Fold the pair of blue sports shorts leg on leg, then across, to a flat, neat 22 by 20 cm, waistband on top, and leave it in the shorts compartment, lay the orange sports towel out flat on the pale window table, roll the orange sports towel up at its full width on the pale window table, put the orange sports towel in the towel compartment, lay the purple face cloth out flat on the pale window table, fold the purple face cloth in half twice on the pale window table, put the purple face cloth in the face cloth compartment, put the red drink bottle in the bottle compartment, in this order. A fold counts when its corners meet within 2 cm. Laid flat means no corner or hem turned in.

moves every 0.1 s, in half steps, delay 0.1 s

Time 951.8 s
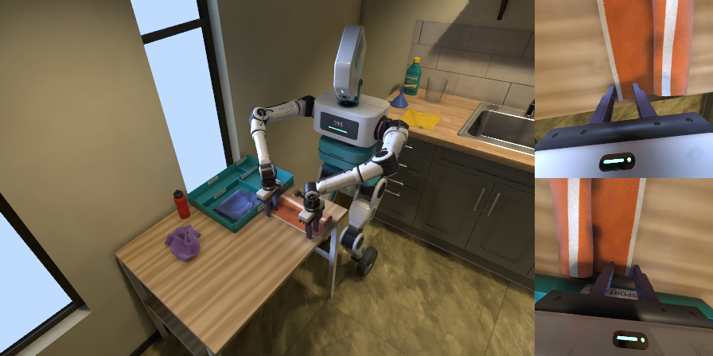C538 R488782537504600504434506425044e479685603 L533783499504600504566494575041e600686496

hold
hold
R500504500
R500506500500500500496 L500506500500500502495
R501506502 L501508502
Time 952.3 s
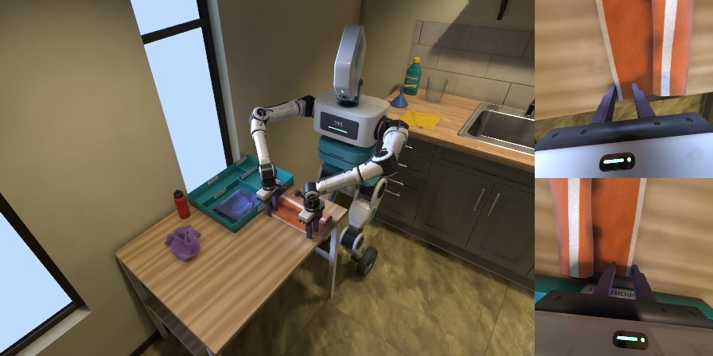C538 R488782537503600504434505425037e479685603 L534783499504600504566494575038e600686496

R503506503500500500495 L503508503498500501495
R503506505 L505508505
R503506505500500500495 L503508503500500500495
R505506505 L505508505
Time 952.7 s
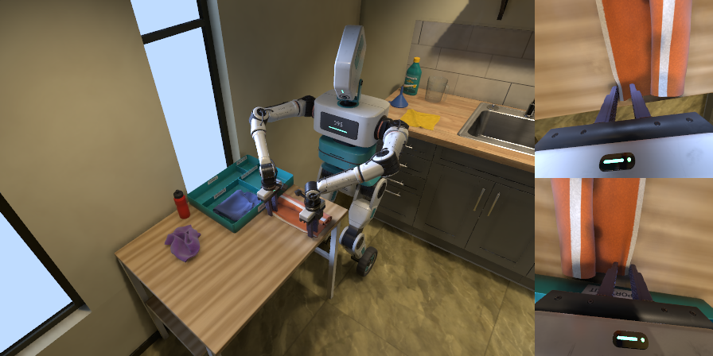C538 R489783538503600504434505425028e479685603 L534782500503600503566495575028e601685496

R503508505500500500495 L505510503500500500494
R503506507 L505510505
R503508507500500500496 L505508503500500500495
R503508507 L507508506
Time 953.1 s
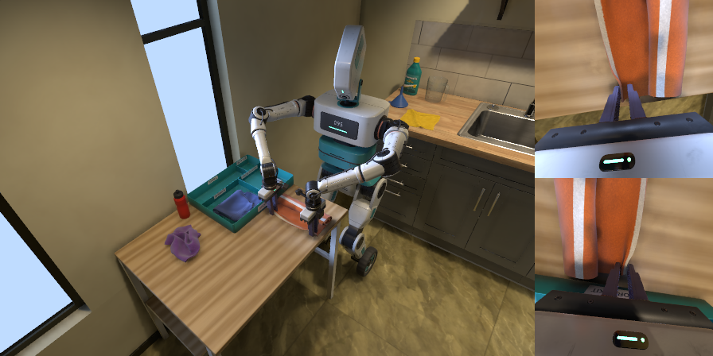C538 R490782538503600504434505425017e478684604 L535782501503600504566495575018e601685496

R503506507502500500493 L505510503500500500493
R503508507502500500493 L505510505500500498493
R503508505 L505510503
R503506507 L507508504
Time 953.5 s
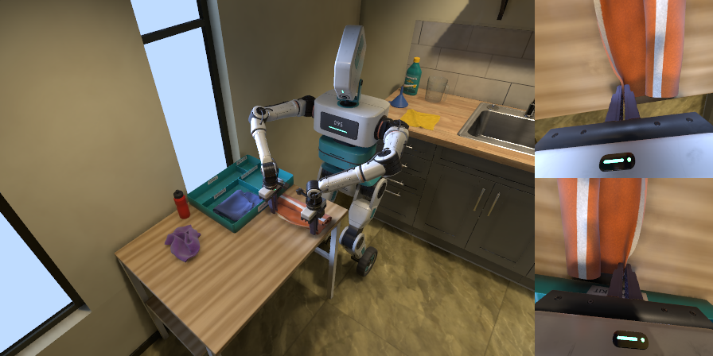C538 R490782539503600504434505425006e478684604 L535782501503600504566495575005e602685496

R503506507 L507508506
R501508504500500500490
hold
hold
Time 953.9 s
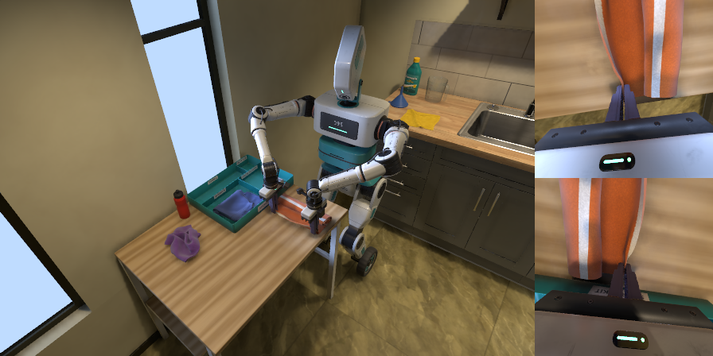C538 R491782540503600503434505425005e478684605 L536782502503600504566495575005e602685495

hold
R503494507500500502500 L506498501498500501500
R504482511497500503500 L507486504495500505500
R506476512492500506500 L509476504492500506500
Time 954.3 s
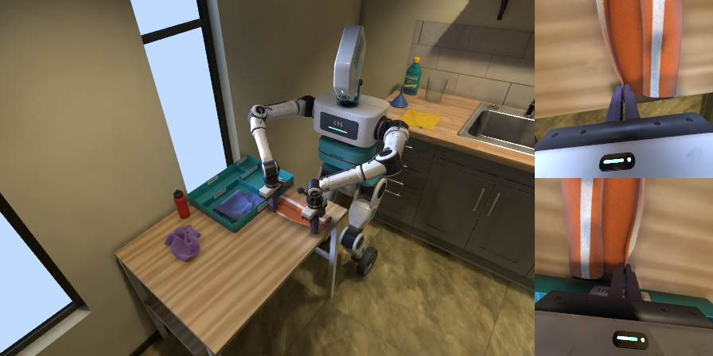C538 R491781541502600503434504425004e478683606 L537782502502600503566497575005e603684495

R506472512492500508500 L509472506490500508500
R507474512490500508500 L510474509488500509500
R509476512488500509500 L512476511488500509500
R511478515487500513500 L511478513487500511500
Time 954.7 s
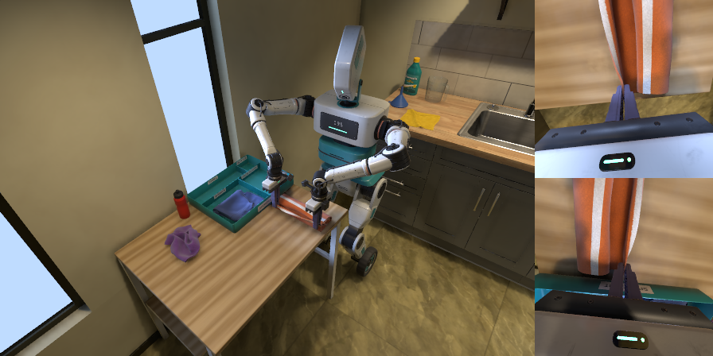C538 R493776543496600495434494425004e476677611 L539776504495600494566508575004e608678494

R513480515487500513500 L513480515487500511500e520466503
R514482518487500513500 L517482516485500513500
R516484520486500515500e497480522 L518484519483500512500
R516488520484500515500e493496521 L518488519485500513500
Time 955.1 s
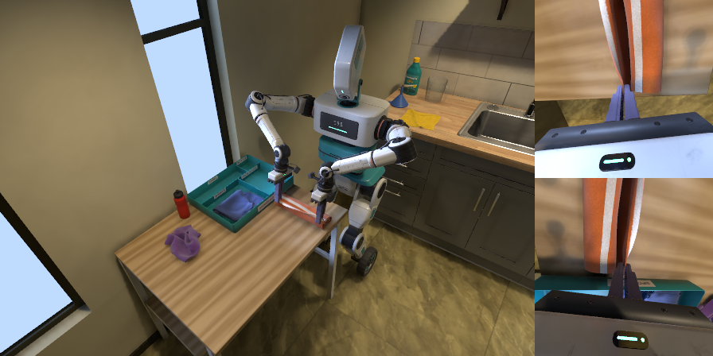C538 R496771547486598484435479427004e476669616 L542771508485597483565523573004e613671495

R516492520484500515500e494498515 L518492519485500513500
R516496520485500513500 L518498519485500513500
R516502520485500513500 L516500518485500513500
R514504518484500515500 L517502516485500513500
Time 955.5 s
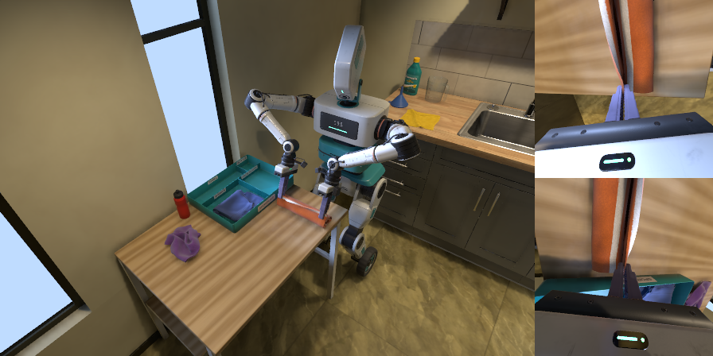C538 R500769551476593472438463430004e475668620 L546770512475593471561538569004e615667495

R514504518486500515500 L516506518485500513500
R516504520486502515500 L518506519485500513500
R516506520485502513500 L518506519485500513500
R518508521485500513500 L520506521485500513500
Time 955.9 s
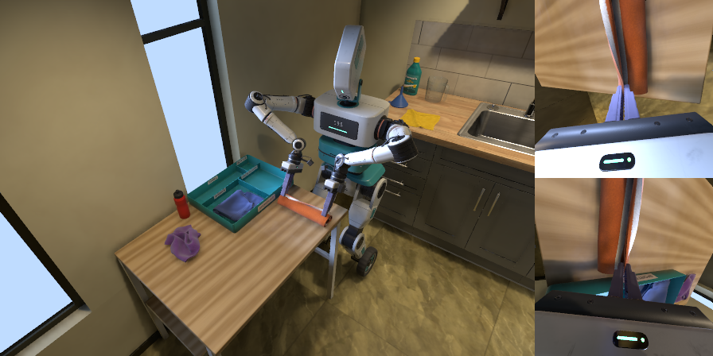C538 R504770555466586462443449436004e475670617 L549771516465585461557552564004e613669495

R519508523487500513500e510522465 L520508521485500511500e459522507
R519506523489500512500 L520508521488500509500
R516506520492500508500 L518506521492500506500
R509504512 L511502513495500503500
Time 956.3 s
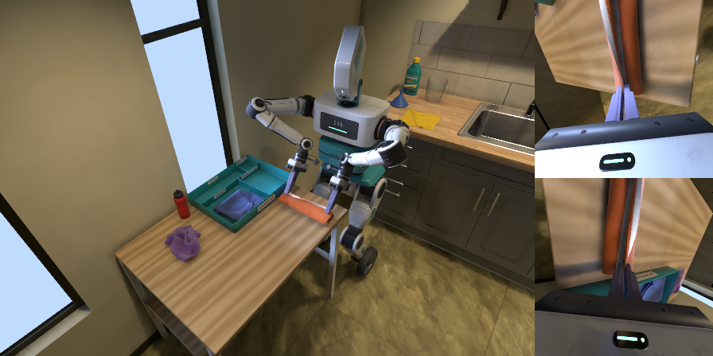C538 R508772560459578453448438441004e476675611 L553772521458578453552563558004e605675496

hold
R500500500500500502500
R500500500 L500502498500498500500
R500502500500500500500
